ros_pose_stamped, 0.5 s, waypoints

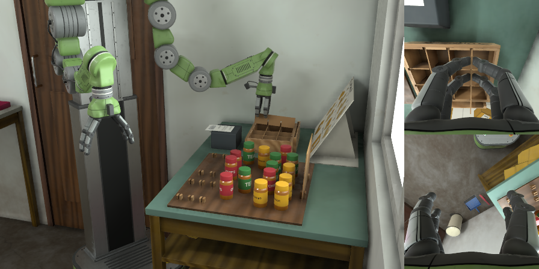R 462 -260 1021, 0 0 -100, 0 100 0, 126, tips 18 -74 147, 18 74 147, -18 74 147, -18 -74 147. L 297 567 913, -5 -5 -100, -60 80 -1, 0, tips 19 6 145, 18 -7 145, -18 -6 146, -18 6 146. Base. Camera 1670 -800 1502, -75 57 -33, 60 80 -2
right_pose: {position: {x: 0.4618, y: -0.2597, z: 1.0213}, orientation: {x: 0.000, y: -1.000, z: 0.001, w: 0.001}}
right_gripper: {position: 0.1261}
right_thumb: {thumb_x: 0.0184, thumb_y: -0.0738, thumb_z: 0.1467}
right_index: {index_x: 0.0184, index_y: 0.0737, index_z: 0.1467}
right_middle: {middle_x: -0.0184, middle_y: 0.0737, middle_z: 0.1467}
right_ring: {ring_x: -0.0184, ring_y: -0.0737, ring_z: 0.1467}
left_pose: {position: {x: 0.2969, y: 0.5668, z: 0.9128}, orientation: {x: 0.313, y: -0.949, z: 0.017, w: 0.032}}
left_gripper: {position: 0.0000}
left_thumb: {thumb_x: 0.0187, thumb_y: 0.0059, thumb_z: 0.1451}
left_index: {index_x: 0.0184, index_y: -0.0067, index_z: 0.1455}
left_middle: {middle_x: -0.0184, middle_y: -0.0064, middle_z: 0.1456}
left_ring: {ring_x: -0.0184, ring_y: 0.0062, ring_z: 0.1456}
base: {forward: 0.0000, left: 0.0000, turn_left: 0.000}

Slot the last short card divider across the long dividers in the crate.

right_pose: {position: {x: 0.4617, y: -0.2601, z: 1.0213}, orientation: {x: 0.000, y: -1.000, z: 0.000, w: 0.000}}
left_pose: {position: {x: 0.2964, y: 0.5669, z: 0.8907}, orientation: {x: 0.313, y: -0.950, z: 0.005, w: 0.000}}
left_thumb: {thumb_x: 0.0187, thumb_y: -0.0143, thumb_z: 0.1326}
left_index: {index_x: 0.0184, index_y: 0.0230, index_z: 0.1268}
left_middle: {middle_x: -0.0184, middle_y: 0.0242, middle_z: 0.1261}
left_ring: {ring_x: -0.0184, ring_y: -0.0243, ring_z: 0.1261}
base: {forward: 0.0002, left: 0.0002, turn_left: 0.000}
